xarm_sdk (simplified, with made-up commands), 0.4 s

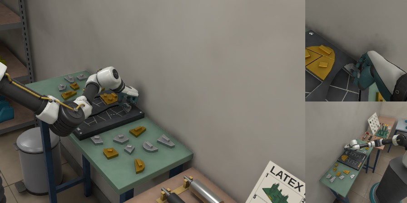R 442 -622 32, 4 -3 -100, 63 -77 5, 4, tips 18 32 107, 18 58 109, 6 45 63, -10 43 56, -22 42 51. Base. Camera -869 -707 829, 87 -2 -50, 2 -100 7
arm.set_servo_cartesian([442.5, -621.9, 32.3, 177.1, -0.4, 39.2])
arm.set_gripper_position(37)
arm.move_thumb(18.3, 32.4, 107.0)
arm.move_index(18.3, 57.9, 108.7)
arm.move_middle(6.5, 45.1, 62.6)
arm.move_ring(-10.0, 43.1, 55.9)
arm.move_little(-21.7, 41.6, 51.2)
base.move(0.0, 0.0, 0.0)

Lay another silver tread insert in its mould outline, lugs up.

arm.set_servo_cartesian([441.1, -613.9, 47.0, 177.2, -0.4, 39.2])
arm.set_gripper_position(200)
arm.move_thumb(17.1, 20.9, 106.7)
arm.move_index(17.1, 72.5, 107.2)
arm.move_middle(6.5, 44.1, 68.6)
arm.move_ring(-10.0, 41.8, 60.4)
arm.move_little(-21.7, 40.6, 55.2)
base.move(-0.1, -0.1, 0.0)
